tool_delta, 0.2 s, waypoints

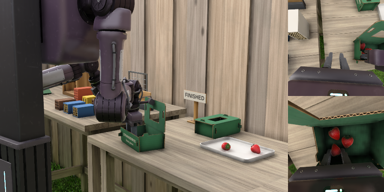R -50 455 1553, 1 99 14, 44 12 -89, 31. L -132 349 1685, 45 87 21, 43 0 -90, 22. Base. Camera 480, 0 18 98, 100 0 0

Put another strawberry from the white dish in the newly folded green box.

R500500502500500500508 L500500500500500500500 B500500500
